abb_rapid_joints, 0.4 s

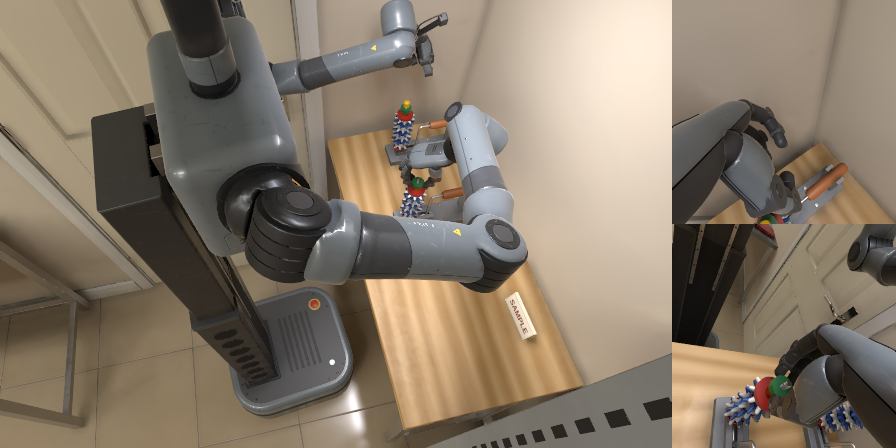R joints 66 30 -80 87 110 -68 -84, 439 49 212, 0 2 -100, -80 60 1, 22, tips 16 28 123, 25 67 124, 6 66 124, -13 41 59. L joints 6 26 -10 114 3 -90 99, 566 316 299, 35 -35 -87, -33 -91 23, 17, tips 17 -23 108, 26 -69 109, 6 -44 75, -13 -40 66. Torso joints 931. Base. Camera 72 -495 1129, 13 47 -87, 95 -30 -2
T_ROB_R: MoveAbsJ [66.0,29.9,-79.6,87.3,110.2,-67.6,-84.1], vmax, fine, tool0;
T_ROB_R: g_MoveTo 22.1;
T_ROB_R: Set_thumb [16.2,27.9,123.3];
T_ROB_R: Set_index [25.4,67.0,124.2];
T_ROB_R: Set_middle [5.6,65.9,124.1];
T_ROB_R: Set_ring [-13.3,40.7,58.6];
T_ROB_L: MoveAbsJ [5.7,25.6,-10.0,113.8,2.9,-89.8,98.6], vmax, fine, tool0;
T_ROB_L: g_MoveTo 16.5;
T_ROB_L: Set_thumb [17.5,-23.3,107.6];
T_ROB_L: Set_index [26.0,-68.9,108.8];
T_ROB_L: Set_middle [5.6,-43.8,75.0];
T_ROB_L: Set_ring [-13.1,-40.1,66.2];
Set_torso [931.1];
Set_base [0.0,0.0,0.0];

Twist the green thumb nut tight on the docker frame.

T_ROB_R: MoveAbsJ [63.4,43.9,-87.2,107.9,86.4,-35.8,-30.7], vmax, fine, tool0;
T_ROB_R: g_MoveTo 7.1;
T_ROB_R: Set_thumb [18.2,40.9,120.3];
T_ROB_R: Set_index [24.4,60.2,122.5];
T_ROB_R: Set_middle [5.6,60.0,122.1];
T_ROB_R: Set_ring [-13.3,41.5,57.1];
T_ROB_L: MoveAbsJ [5.7,25.6,-10.1,113.6,2.8,-89.7,98.7], vmax, fine, tool0;
T_ROB_L: g_MoveTo 16.7;
T_ROB_L: Set_thumb [17.3,-23.0,107.6];
T_ROB_L: Set_index [26.5,-69.0,108.8];
T_ROB_L: Set_middle [5.6,-43.8,75.1];
T_ROB_L: Set_ring [-13.3,-40.1,66.3];
Set_torso [932.2];
